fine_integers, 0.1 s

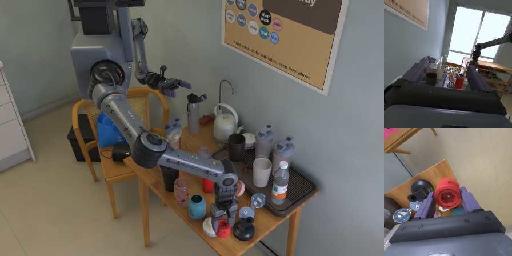R 475 -507 144, 0 0 -100, -92 -39 0, 60. L 312 148 354, 70 -70 18, -71 -71 0, 94. Base. Camera 371 -1491 1410, -1 78 -62, 100 -1 -2
47532,-50729,14440,26156,-17382,17,6031,31219,14764,35352,15804,-6545,18870,9400,0,0,0

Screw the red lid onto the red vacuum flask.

46534,-51162,17230,29027,-11985,-69,5031,31232,14754,35355,15802,-6536,18877,9400,-12,3,-1
